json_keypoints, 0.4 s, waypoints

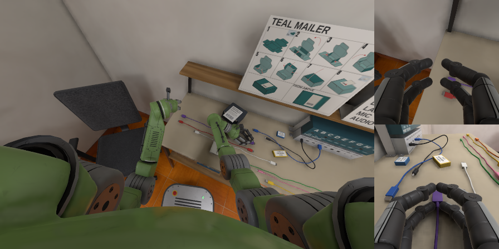R 470 -328 27, -21 -91 -34, -97 23 -1, 0, tips 18 -7 147, 18 7 147, -18 12 148, -18 -10 147. L 584 158 161, 74 -2 -67, -2 -100 1, 13, tips 18 15 146, 18 -14 147, -18 -14 147, -18 14 147. Base. Camera 100 10 733, 52 7 -85, 13 -99 0
{"right": {"points": [495.6, -218.2, 68.2, 479.5, -330.2, 27.2, 460.1, -325.6, 27.1], "thumb": [18.4, -7.3, 146.6], "index": [18.4, 6.7, 147.0], "middle": [-18.4, 12.4, 147.6], "ring": [-18.4, -10.2, 147.1]}, "left": {"points": [495.2, 159.8, 241.5, 584.0, 141.0, 161.3, 584.6, 174.2, 161.0], "thumb": [18.4, 14.7, 146.5], "index": [18.4, -14.5, 146.6], "middle": [-18.4, -14.5, 146.6], "ring": [-18.4, 14.5, 146.6]}, "base": [0.0, 0.0, 0.000]}

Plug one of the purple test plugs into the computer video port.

{"right": {"points": [493.9, -218.9, 66.8, 479.1, -331.1, 25.6, 459.6, -326.7, 25.6], "thumb": [18.4, -3.8, 143.7], "index": [18.4, 0.1, 143.0], "middle": [-18.4, 1.4, 143.3], "ring": [-18.4, -0.1, 142.9]}, "left": {"points": [495.4, 158.5, 241.6, 584.2, 139.9, 161.4, 584.8, 172.8, 161.2], "thumb": [18.4, 15.3, 147.0], "index": [18.4, -14.3, 147.1], "middle": [-18.4, -14.3, 147.1], "ring": [-18.4, 14.3, 147.1]}, "base": [0.0, 0.7, 0.000]}
